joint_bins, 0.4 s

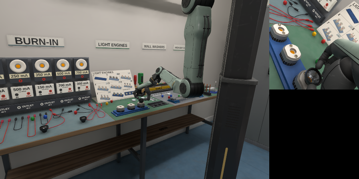R joints 46 -9 111 32 -76 -50, 437 -196 871, 7 1 -100, 100 7 7, 24, tips 22 26 129, 22 87 130, 8 52 90, -13 48 79. Torso joints 750. Base. Camera -24 826 1233, 44 -86 -24, -89 -46 2

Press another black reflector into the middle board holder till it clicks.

115 126 141 120 123 145 61 128 126 128 128 130 128 128 128 128 128 128 128 128 128 128 128
